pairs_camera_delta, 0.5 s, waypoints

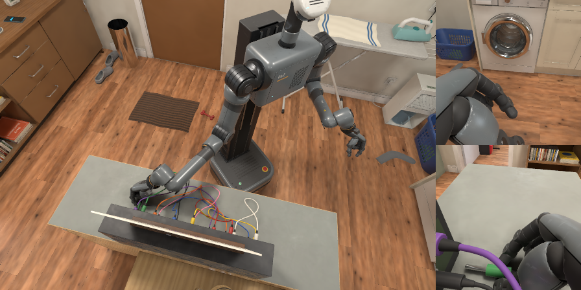R -357 266 1066, -15 88 44, -91 -30 28, 8, tips 17 29 124, 25 63 125, 6 44 75, -13 40 67. L 680 43 1174, -5 91 40, -96 6 -26, 12, tips 17 -27 123, 25 -66 125, 6 -44 75, -13 -40 67. Base. Camera 1076, 5 -52 -85

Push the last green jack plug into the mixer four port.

R: position x=+0 y=+1 z=+2 rotation rx=+0.1 ry=+0.1 rz=+0.0 grip=-8 thumb thumb_x=+0 thumb_y=+6 thumb_z=+0 index index_x=+0 index_y=-4 index_z=+0 middle middle_x=+0 middle_y=+1 middle_z=-1 ring ring_x=+0 ring_y=+0 ring_z=+0 | L: position x=+0 y=+0 z=+0 thumb thumb_x=+0 thumb_y=+1 thumb_z=+0 index index_x=+0 index_y=+0 index_z=+0 middle middle_x=+0 middle_y=+0 middle_z=-1 ring ring_x=+0 ring_y=+0 ring_z=+0 | base forward=+0 left=+0 turn_left=+0.0
